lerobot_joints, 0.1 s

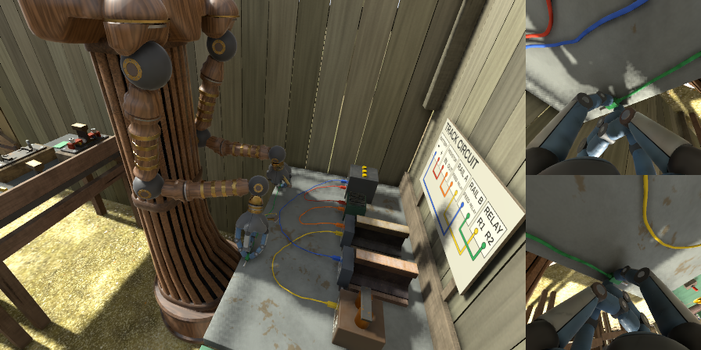R joints -1 -19 -19 114 -31 -102 104, 366 -213 20, 1 -42 -91, 1 -91 42, 0, tips 0 35 114, 15 0 179, 1 -8 139, -14 0 179. L joints 12 -22 -16 116 -31 -95 90, 372 297 19, 1 42 -91, -1 -91 -42, 0, tips 0 -35 114, 14 0 179, 0 8 139, -15 0 179. Torso joints 555. Base. Camera 594 -861 860, -22 80 -55, 96 29 4
{"right_j1.pos": -0.9, "right_j2.pos": -19.1, "right_j3.pos": -19.2, "right_j4.pos": 113.8, "right_j5.pos": -30.7, "right_j6.pos": -102.3, "right_j7.pos": 103.8, "right_grip.pos": 0, "right_thumb_x.pos": 0.0, "right_thumb_y.pos": 34.6, "right_thumb_z.pos": 114.4, "right_index_x.pos": 14.8, "right_index_y.pos": 0.3, "right_index_z.pos": 179.0, "right_middle_x.pos": 0.6, "right_middle_y.pos": -7.7, "right_middle_z.pos": 139.2, "right_ring_x.pos": -14.1, "right_ring_y.pos": 0.2, "right_ring_z.pos": 178.9, "left_j1.pos": 11.9, "left_j2.pos": -22.2, "left_j3.pos": -16.3, "left_j4.pos": 116.1, "left_j5.pos": -31.3, "left_j6.pos": -94.6, "left_j7.pos": 89.8, "left_grip.pos": 0, "left_thumb_x.pos": 0.0, "left_thumb_y.pos": -35.1, "left_thumb_z.pos": 114.5, "left_index_x.pos": 14.2, "left_index_y.pos": -0.2, "left_index_z.pos": 178.8, "left_middle_x.pos": -0.3, "left_middle_y.pos": 7.5, "left_middle_z.pos": 138.5, "left_ring_x.pos": -14.6, "left_ring_y.pos": 0.1, "left_ring_z.pos": 179.2, "t1.pos": 554.6, "forward.pos": 0.0, "left.pos": 0.0, "turn_left.pos": 0.0}

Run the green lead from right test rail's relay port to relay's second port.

{"right_j1.pos": -3.3, "right_j2.pos": -19.6, "right_j3.pos": -17.3, "right_j4.pos": 115.9, "right_j5.pos": -30.6, "right_j6.pos": -102.9, "right_j7.pos": 101.2, "right_grip.pos": 0, "right_thumb_x.pos": 0.0, "right_thumb_y.pos": 33.9, "right_thumb_z.pos": 119.8, "right_index_x.pos": 4.7, "right_index_y.pos": 0.8, "right_index_z.pos": 173.8, "right_middle_x.pos": 0.5, "right_middle_y.pos": -14.9, "right_middle_z.pos": 128.3, "right_ring_x.pos": -3.6, "right_ring_y.pos": 0.6, "right_ring_z.pos": 173.6, "left_j1.pos": 10.8, "left_j2.pos": -22.7, "left_j3.pos": -16.6, "left_j4.pos": 118.7, "left_j5.pos": -31.6, "left_j6.pos": -95.7, "left_j7.pos": 87.1, "left_grip.pos": 0, "left_thumb_x.pos": 0.0, "left_thumb_y.pos": -34.5, "left_thumb_z.pos": 121.3, "left_index_x.pos": 3.0, "left_index_y.pos": -0.3, "left_index_z.pos": 172.8, "left_middle_x.pos": -0.6, "left_middle_y.pos": 15.1, "left_middle_z.pos": 126.7, "left_ring_x.pos": -3.6, "left_ring_y.pos": 0.7, "left_ring_z.pos": 173.2, "t1.pos": 554.3, "forward.pos": -0.1, "left.pos": 0.0, "turn_left.pos": 0.0}
